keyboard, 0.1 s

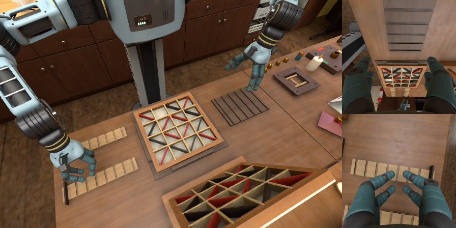R -292 550 140, 22 92 -32, -83 1 -55, 15, tips 19 -16 131, 19 16 131, -19 16 131, -19 -16 131. L 270 450 476, -27 95 -12, 42 0 -91, 112, tips 19 66 131, 19 -66 131, -19 -66 131, -19 66 131. Base. Camera 622, -1 83 56, 100 1 0

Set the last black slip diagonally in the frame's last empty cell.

R> a16 f2 s15 e2 x1
